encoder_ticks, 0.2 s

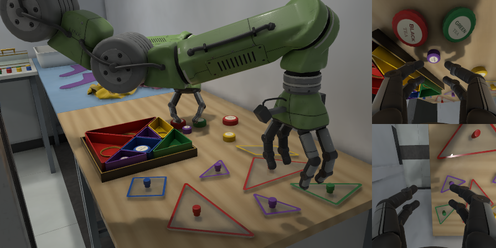R joints 38 -11 56 61 130 135 2, 412 -454 135, 0 0 -100, 0 100 0, 64, tips 18 -40 147, 18 40 147, -18 40 147, -18 -40 147. L joints -2 1 41 47 156 128 -75, 463 88 53, -25 -36 -90, 83 -56 -1, 40, tips 18 28 147, 18 -28 147, -18 -28 147, -18 28 147. Torso joints 808. Base. Camera 2 -852 444, 41 84 -36, 89 -45 -5
2479,1928,2682,2744,3522,3586,2066,64,18,-40,147,18,40,147,-18,40,147,-18,-40,147,2020,2055,2512,2586,3825,3507,1193,40,18,28,147,18,-28,147,-18,-28,147,-18,28,147,808,0,0,2048

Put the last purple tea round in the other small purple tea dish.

2480,1927,2683,2744,3522,3586,2066,65,18,-40,147,18,40,147,-18,40,147,-18,-40,147,2022,2077,2470,2570,3857,3455,1193,40,18,27,147,18,-27,147,-18,-28,146,-18,28,147,809,0,0,2048
